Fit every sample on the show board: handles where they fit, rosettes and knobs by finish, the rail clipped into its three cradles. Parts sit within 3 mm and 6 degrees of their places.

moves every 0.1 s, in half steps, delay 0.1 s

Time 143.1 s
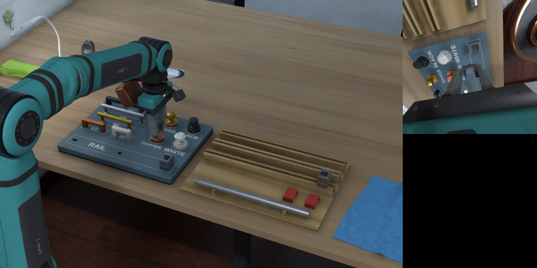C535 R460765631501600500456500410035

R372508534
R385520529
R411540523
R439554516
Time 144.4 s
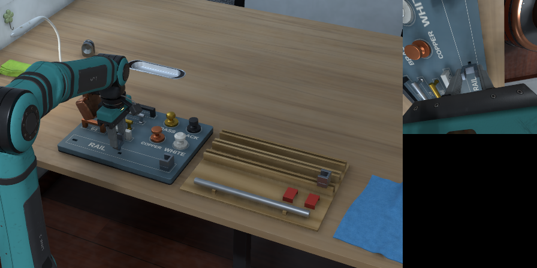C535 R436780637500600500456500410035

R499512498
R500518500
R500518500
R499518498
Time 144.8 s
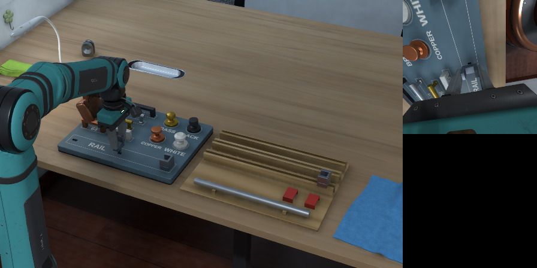C535 R436783637500600500456500410035

R499518498
R499522498
R499522498
hold
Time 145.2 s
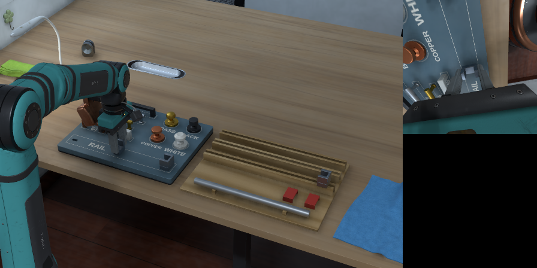C535 R436786637500600500456500410035

R499506498
hold
hold
R499506498500500500513
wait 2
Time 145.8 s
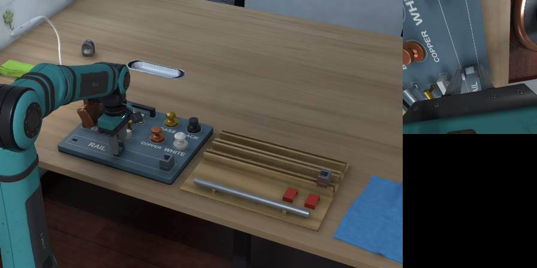C535 R436787637500600500456500410048

hold
R499484498
R499464498
R513440494
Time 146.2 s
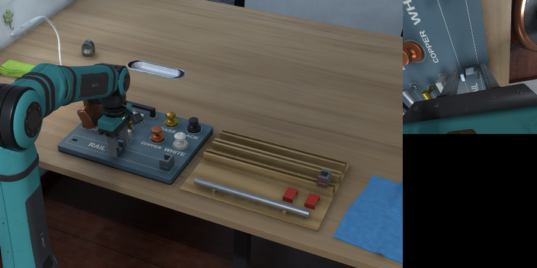C535 R436786637500600500456500410048

R536418487
R567422478500500500504
R599442470
R618470465
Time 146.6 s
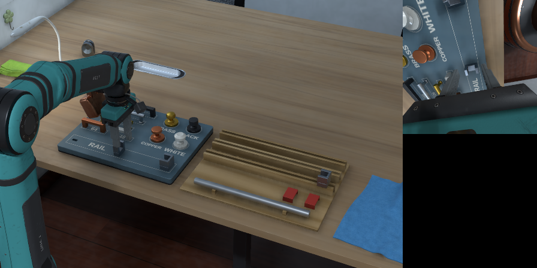C535 R443775635500600500456500410052

R630488461
R634496459
R636498459
R636498459
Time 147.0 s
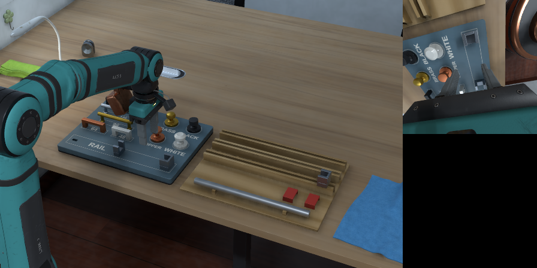C535 R464772629499600500456500410052

R636498459
R636498459
R636500459
R634498459
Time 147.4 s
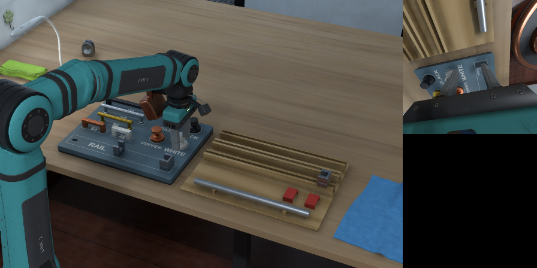C535 R487772622499600500456500410052

R634500460
R634498459
R636498459
R636498459
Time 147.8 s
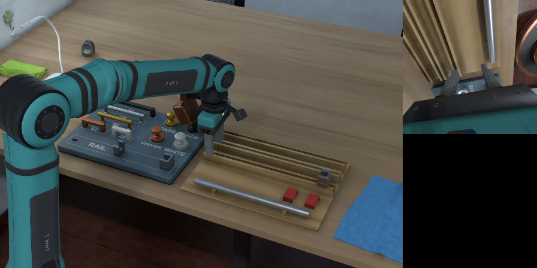C535 R509772616499600500456500410052

R636500459
R634500459
R634498459
R634498459
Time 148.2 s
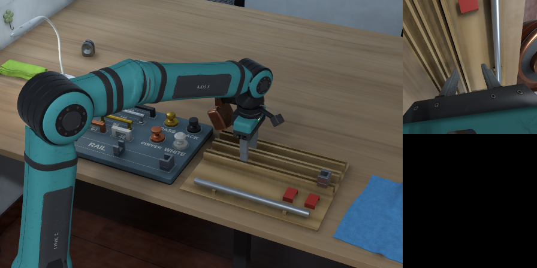C535 R532772609499600500456500410052

R634498459
R630498461
R622498463
R610498466
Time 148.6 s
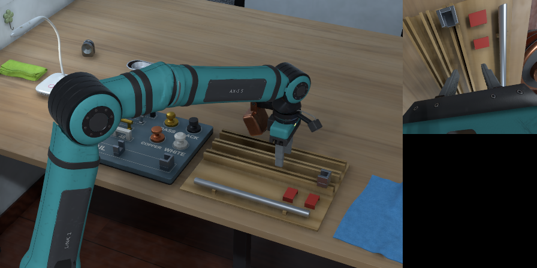C535 R554772603499600500456500410052

R599500470
R583502473
R567506478
R548508484
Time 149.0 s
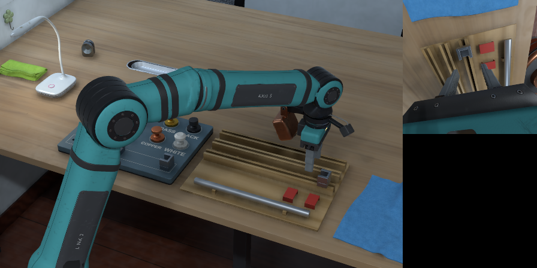C535 R571773598500600500456500410052

R527512491
R511510495
hold
R499500498
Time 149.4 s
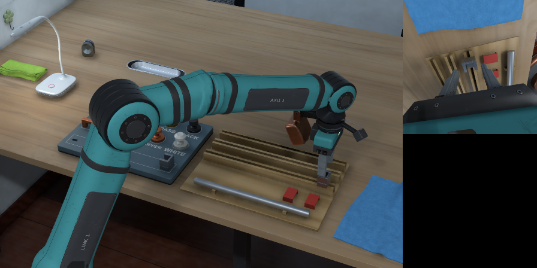C535 R576775596500600500456500410052

hold
hold
R497510499
R497522499
R497534499
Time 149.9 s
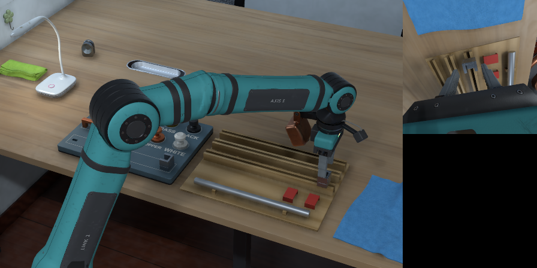C535 R576776596500600500456500410052

R499538498
R499532498
R499522498
R497512499
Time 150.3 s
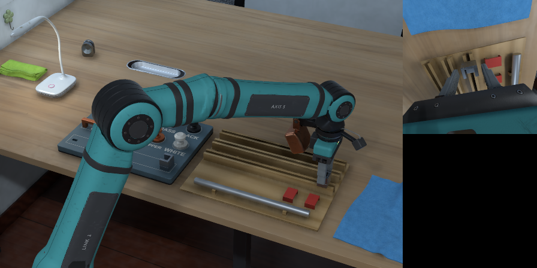C535 R576782596500600500456500410052

R497504499500500500460
R497500499500500500460
R497498499500500500460
R497498499500500500490
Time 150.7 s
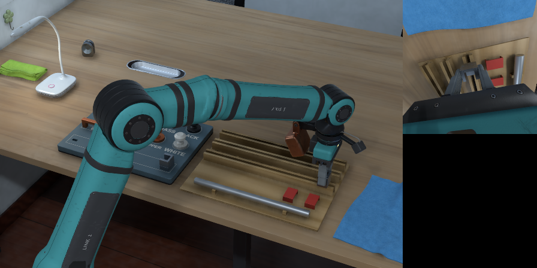C535 R576784596500600500456500410035

R497494499500500500490
R497474499500500500490
R496450500
R484416503
R467398509
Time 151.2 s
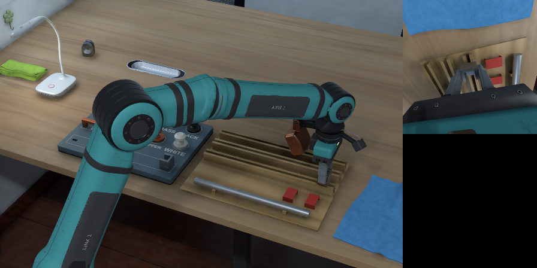C535 R576779597500600500456500410035

R432410520502512499500
R400438531500526500500
R377468540500540500500
R366486543500548500500
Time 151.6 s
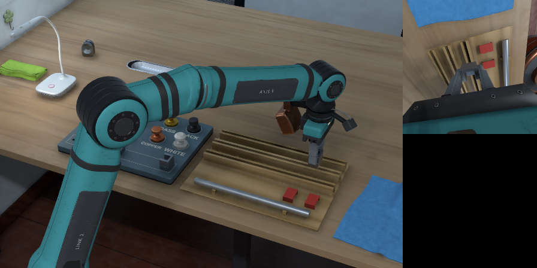C535 R564766600500600500448500414035

R363494543500554500500
R362496543501560502500
R364496543501566501500
R364496542501572501500
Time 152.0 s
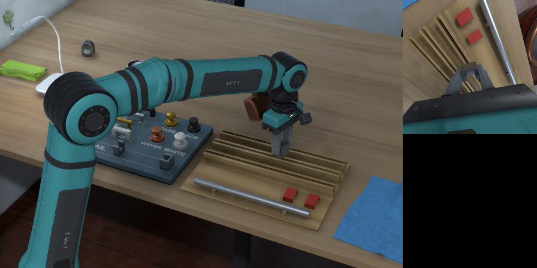C535 R542766608500600499424500435035

R364496542502576501500
R363498543502578501500
R363498542502582501500
R363496543502586501500
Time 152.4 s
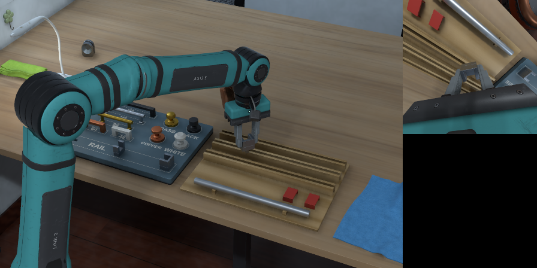C535 R519766615500600500403500474035

R364496543502588500500
R364496544500588500500
R364498543500590500500
R364498543500590500500
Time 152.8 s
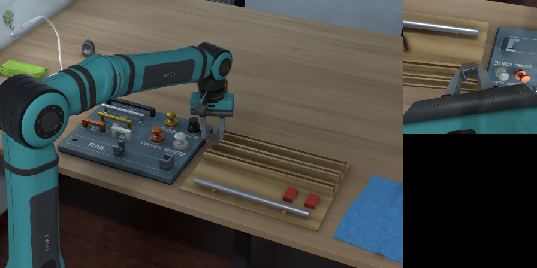C535 R497766623500600500403501524035

R362496542503592501500
R363496543503590501500
R364496543501590502500
R365498542501588502500
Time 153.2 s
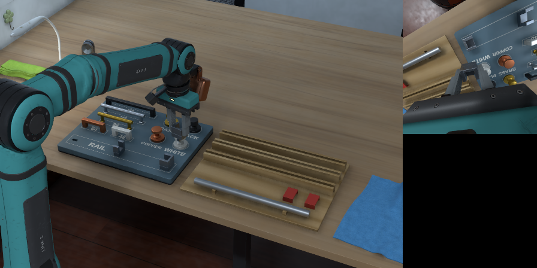C535 R474766630501600500429500570035

R365498543501586501500
R364498543502584501500
R364498545500580500500
R364498544499576502500
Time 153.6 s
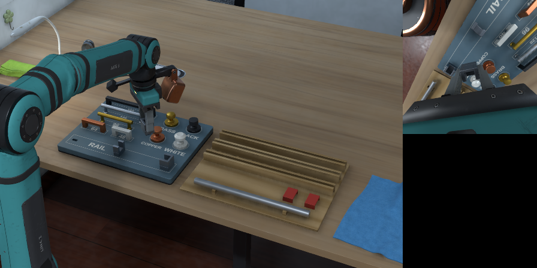C535 R452766637501600500471500596035

R364498543500572502500
R365496543502568502500
R365496543502562502500
R365498543502558502500
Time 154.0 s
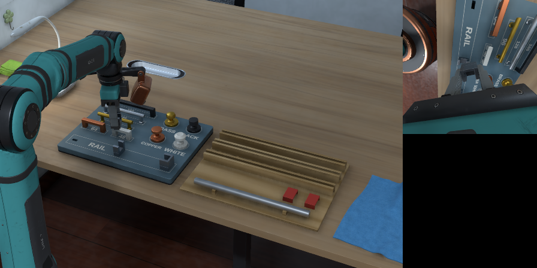C535 R429766645501600500513500599035

R371506542500550502500
R382516539501544502500
R405534532501528502500
R431548522
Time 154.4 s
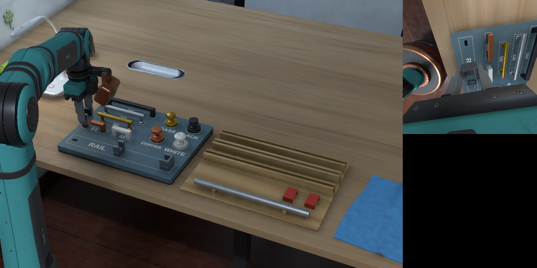C535 R408768652501600500541500591035

R459556512
R483554506
R495542503
R500530500500500500500
